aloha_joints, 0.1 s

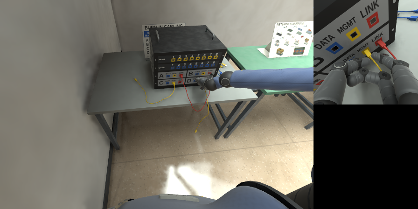R joints 83 61 -113 104 -18 -46 -119, 901 -462 864, 77 -16 -62, -49 -77 -41, 0, tips 0 1 167, 15 24 177, -15 -24 119. Torso joints 751. Base. Head -7 49. Camera 134 -17 1563, 64 -8 -76, -13 -99 0
[1.440, 1.069, -1.971, 1.808, -0.312, -0.809, -2.079, 0.00, 0.000, 0.001, 0.167, 0.015, 0.024, 0.177, -0.015, -0.024, 0.119, 0.751, 0.000, 0.000, 0.000, -0.126, 0.862]

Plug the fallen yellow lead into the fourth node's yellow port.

[1.440, 1.061, -1.967, 1.803, -0.325, -0.813, -2.067, 0.00, 0.000, 0.018, 0.155, 0.015, 0.002, 0.169, -0.015, -0.025, 0.119, 0.751, 0.000, 0.000, 0.000, -0.126, 0.862]
